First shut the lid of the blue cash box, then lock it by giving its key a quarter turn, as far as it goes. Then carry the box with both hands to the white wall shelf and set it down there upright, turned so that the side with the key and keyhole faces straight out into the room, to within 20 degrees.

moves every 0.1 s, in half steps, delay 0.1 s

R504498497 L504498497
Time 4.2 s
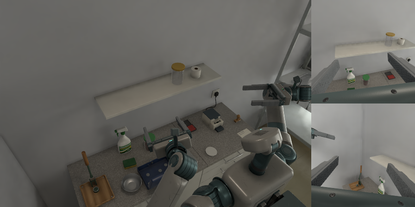C541 R611674465400507502503513599128e684722529 L506671414478529593595483528128e484705298

R504504497 L504504497
R504516497e500518500 L504516497e500516500
R503534499e499536502 L501532498e499534502
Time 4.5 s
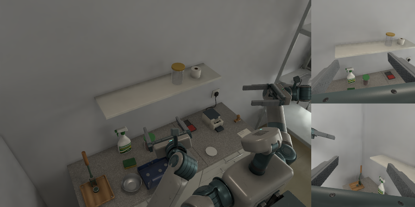C541 R611674465400507502503513599128e684722529 L506671414478529593595483528128e484705297

R501550498e499554502 L501550498e497550501
R501560498e502562501 L501560498e495560502
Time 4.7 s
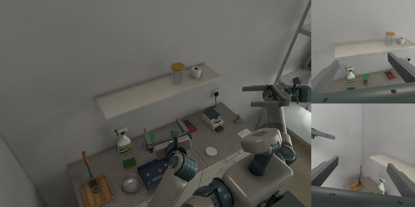C541 R611676465400507502503513599128e684724529 L506673414478529593595483528128e484708298

R502558497e502560501 L504560497e496560503
R504560497e502562501 L504560497e497560501
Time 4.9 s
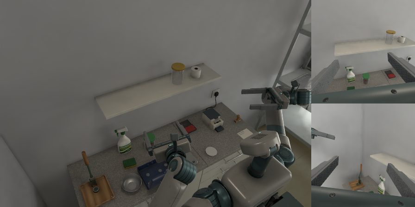C541 R610681465400507502503513599128e684729529 L506678414478529593595483528128e483712298

R504554497e499558502 L504554497e500554500
R504552497e499556502 L504552497e500552500
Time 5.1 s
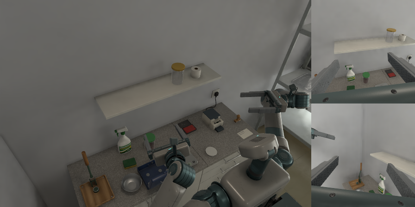C541 R610686465400507502503513599128e684734529 L506684414478529593595483528128e483718298

R504550497e497554501 L504550497e500550500
R501550498e497552501 L503548499e502550501
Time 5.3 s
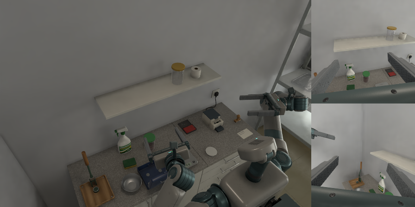C541 R611691465400507502503513599128e684739529 L506688414478529593595483528128e483722298

R501542498e496548500 L501542498e505546498
R501528498e497532498 L501526498e507530499
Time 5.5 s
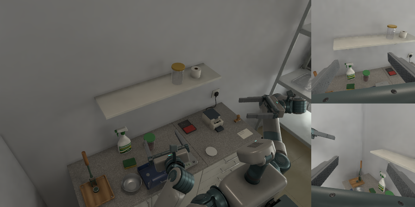C541 R611696465400507502503513599128e684745529 L506693414478529593595483528128e483728298

R504512497
hold
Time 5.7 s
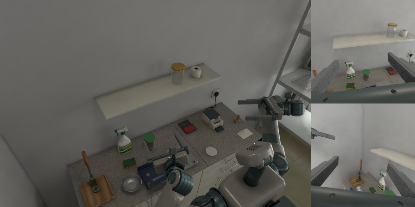C541 R610698465400507502503513599128e684746529 L506696414478529593595483528128e484730298

hold
L504500497
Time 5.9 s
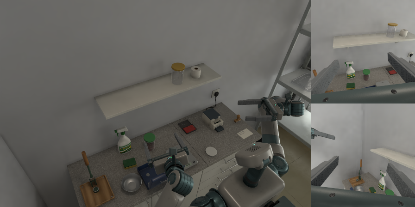C541 R611698465400507502503513599128e684747529 L506696414478529593595483528128e484730298

hold
hold
L496512507499504502460
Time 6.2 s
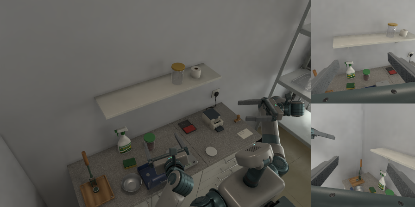C541 R611699465400507502503513599128e684747529 L506696414478529593595483528128e484730298

L487526520499510506460
L473552540497520510460
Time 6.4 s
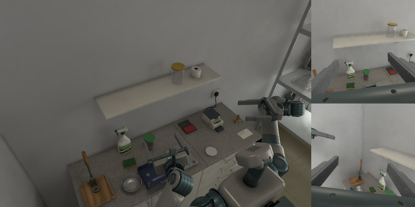C541 R611699465400507502503513599128e684747529 L506696414478529593595483527119e483731298

L459572557496528511486
L447594574494536515500
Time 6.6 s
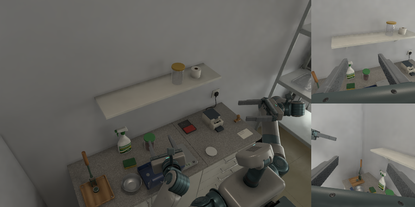C541 R611699465400507502503513599128e684747529 L504700417482529594596486523079e479734300

L439610585495542518500
L437618588493546521500
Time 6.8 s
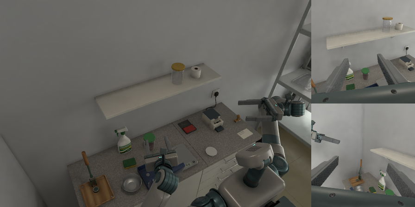C541 R611699465400507502503513599128e684747529 L500707422490531595598490514075e472743306

L437622588493548521500
L438628582492548523500
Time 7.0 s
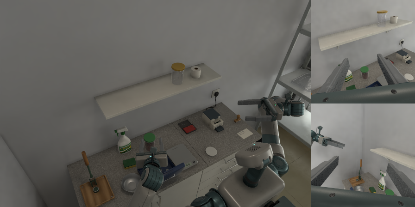C541 R610699465400507502503513599128e684747529 L494717430501532595600496501075e464755314

L442634575492550523500
L449646559491554525500
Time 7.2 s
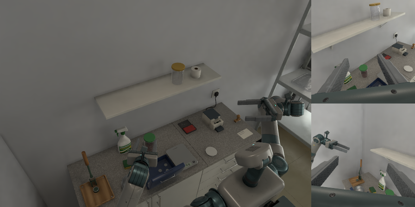C541 R610699465400507502503513599128e684747529 L488727437512535593599501487075e460766321

L454656541490558526500e488608558
L467666514491562529500e498610554
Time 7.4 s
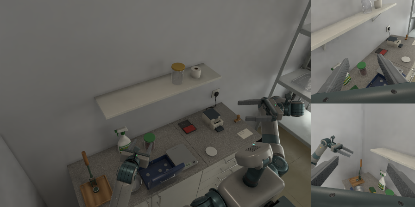C541 R611699465400507502503513599128e684747528 L484739443523538589596507472075e458776327

L478670490490564531500e505602544
L490670465490564531500
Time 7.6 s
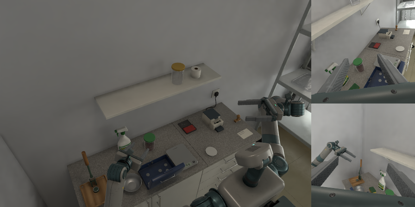C541 R610699465400507502503513599128e684747528 L480753446536543583588514455075e457785332

L500670447488564530500
L507668442489562528500
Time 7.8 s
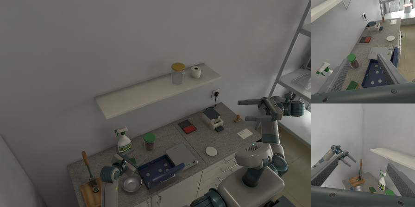C541 R610699465400507502503513599128e684746528 L478771443549550572574521436075e459798336

L512666445490558526500
L519662458491552525500
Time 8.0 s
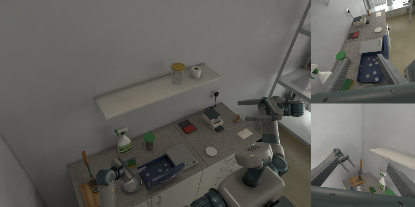C541 R610699465400507502503513599128e684746528 L478781439555554564563523426075e460802336

L526656471490546522500e515536502
L529640484492538518500e508514493
